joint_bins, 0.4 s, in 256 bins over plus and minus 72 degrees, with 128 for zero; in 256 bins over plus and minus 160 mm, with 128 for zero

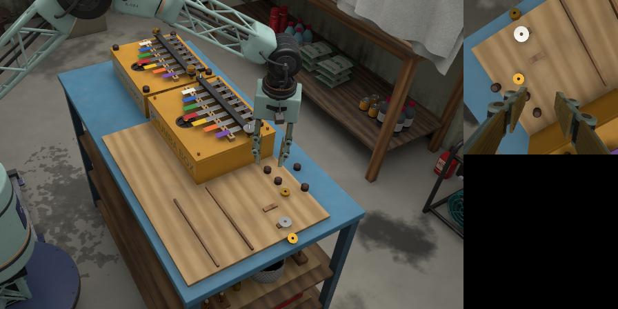R joints 29 43 73 1 64 99, 831 -445 159, 0 1 -100, -78 63 1, 53. Torso joints 17. Base. Camera 206 -1215 1072, 39 62 -68, 86 -51 3

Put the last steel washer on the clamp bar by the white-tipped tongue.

136 136 120 128 128 160 76 128 128 128 128
